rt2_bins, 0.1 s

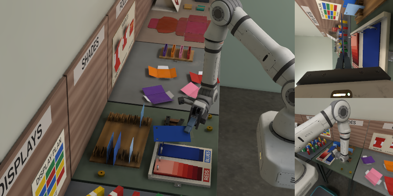R 433 -24 113, 28 93 -23, 8 -26 -96, 2. Base. Camera 413 1366 1067, 11 -85 -51, -99 -16 5

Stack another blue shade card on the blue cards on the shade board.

0 124 127 125 135 137 120 255 128 128 128
